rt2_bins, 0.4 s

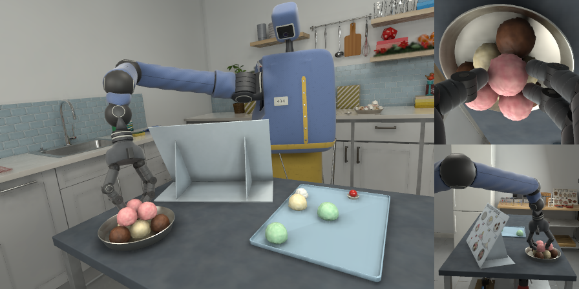R 813 -473 77, 26 18 -95, -80 58 -11, 42, tips 0 -33 176, 15 32 178, -15 31 178. Camera 1425 -34 371, -94 -26 -20, -25 96 -9

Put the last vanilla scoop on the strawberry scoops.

0 128 128 128 128 128 128 170 128 126 128 128 130 128 128 131 128
